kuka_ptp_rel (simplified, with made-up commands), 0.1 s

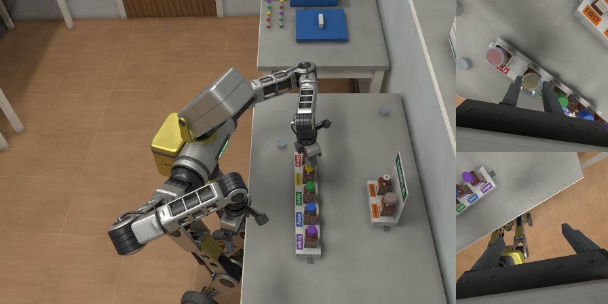R joints 1 122 35 118 -44 101 -138, 281 -290 326, 0 0 -100, 0 -100 0, 110. L joints 93 45 -81 124 -91 103 -63, 375 168 148, 13 11 -99, 64 -76 0, 38. Torso joints 393. Base. Camera 588 -893 1469, -30 58 -76, 92 37 -8

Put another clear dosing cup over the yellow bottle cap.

L: PTP_REL {A1 -0.25, A2 -0.10, A3 -0.17, A4 0.23, A5 -0.28, A6 -0.18, A7 0.31}
L: GRIP(35.0)
